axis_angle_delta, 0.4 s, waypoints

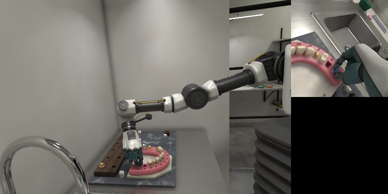R 596 -250 70, 0 2 -100, -3 100 2, 0, tips 9 38 124, 23 55 125, 7 45 70, -10 42 62, -22 41 56. Base. Camera 663 427 486, -18 -96 -19, -98 20 -9

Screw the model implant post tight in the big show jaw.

position: 0.0 0.0 0.0; rotation: -0.52 -0.83 -0.21 0.2; gripper: 0.3; thumb: -0.1 -0.5 -0.1; index: -0.1 0.5 -0.1; middle: 0.0 0.0 -0.1; ring: 0.0 0.0 -0.1; little: 0.0 0.0 0.0
base: 0.0 0.0 0.0
